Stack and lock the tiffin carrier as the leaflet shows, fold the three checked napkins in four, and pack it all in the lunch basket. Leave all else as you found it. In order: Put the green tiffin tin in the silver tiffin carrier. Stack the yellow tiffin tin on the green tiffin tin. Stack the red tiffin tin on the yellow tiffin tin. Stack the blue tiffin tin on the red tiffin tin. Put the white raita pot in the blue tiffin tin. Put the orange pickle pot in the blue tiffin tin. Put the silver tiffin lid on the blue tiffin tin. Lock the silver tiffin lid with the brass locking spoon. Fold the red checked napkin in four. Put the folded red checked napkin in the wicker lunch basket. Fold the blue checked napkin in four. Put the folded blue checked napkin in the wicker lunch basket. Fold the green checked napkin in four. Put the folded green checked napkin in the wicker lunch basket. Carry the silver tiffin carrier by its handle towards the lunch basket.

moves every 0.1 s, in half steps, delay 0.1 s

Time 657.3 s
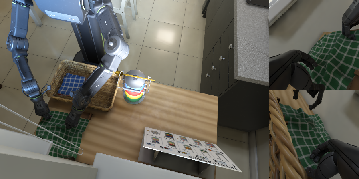C565 R383764332502600495533495406018t513526603i520557605m505556604r492534551l483533546e339717422 L426749316497600496561505579043t512489604i520433606m505432606r492466555l482467550e486671385

Rt500502500r500500498
Rt500505499i500496499m500497499r500501498l500501498
Rt500503500m500498500
Rt500504499i499497499m500497499
Rt500503499i499498500r499501499l500501499
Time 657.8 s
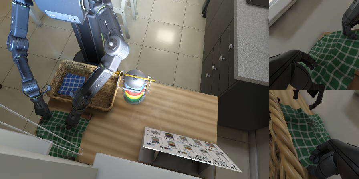C565 R383764332502600495533495406009t513531603i520552604m505552604r492534548l482534544e339717423 L426749316497600496561505579043t512489604i520433606m505432606r492466555l482467550e486671385

Rt500503499i500498500m500497500
Ri500498500
Rt500502500i500498500r500501499
hold
Rt500499501r500501500
Rt500497501i500500501r500500501l500500501
Rt500496502i500501501m500501501r500499502l500499502
Rr500499503l501499503
Rr500499503
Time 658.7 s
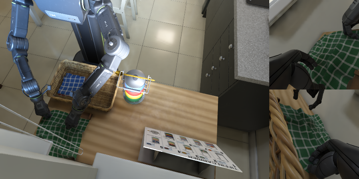C565 R383764332502600495533495406005t513532603i519550605m505550604r492535549l482534544e339717423 L426749316497600496561505579043t512489604i520433606m505432606r492466555l482467550e486671385

Rr500499503l501499502
Rl500499502
Rt500497501r500500502
Ri501500500r500500502l500500501
Rr500500503l500500503
Rt500502499i500498499m500498499r500500501l500500502
Rt500507498i499496499m500496499r500500498l500500499
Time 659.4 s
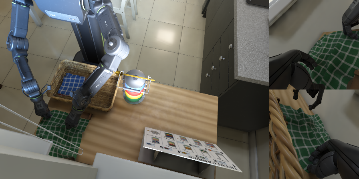C565 R383764332502600495533495406006t513532603i520550605m505551605r492534554l482533548e339717423 L426749316497600496561505579043t512489604i520433606m505432606r492466555l482467550e486671385

Ri499496499l501500498
hold
Ri500498499m500497499r500500498l501501498
Rt500503499r500500498
Rr500500498l500500498
